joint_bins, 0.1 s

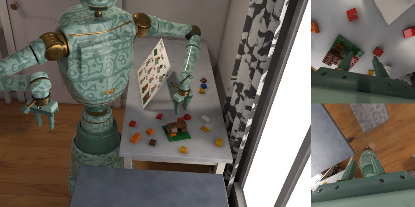R joints -9 77 22 133 133 -131 -41, 303 -399 310, 0 0 -100, -81 -59 0, 45. L joints 66 72 -100 116 82 -72 78, 331 351 91, 0 0 -100, -10 100 0, 58. Torso joints 376. Base. Camera 1405 -746 1265, -61 52 -60, 60 80 7

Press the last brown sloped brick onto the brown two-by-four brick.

128 128 128 128 128 128 128 105 125 137 129 122 130 137 123 133 128 128 128 128
